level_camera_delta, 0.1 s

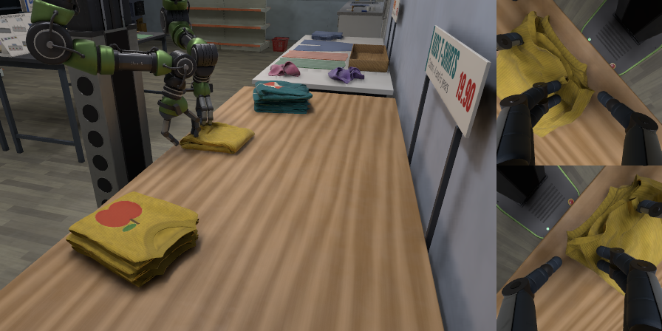R -205 460 1122, 22 95 20, 81 -30 51, 51, tips 0 -35 145, 12 33 147, -12 34 147. L -159 460 1268, 6 95 -30, -39 30 87, 54, tips 0 36 145, 12 -35 146, -12 -35 146. Base. Camera 504, 0 45 89, 100 0 0

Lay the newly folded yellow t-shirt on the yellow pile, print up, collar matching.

R500513500500500500501t500500500i500500500m500500500 L501514500500500500501t500500500i500500500m500499500 B500500500
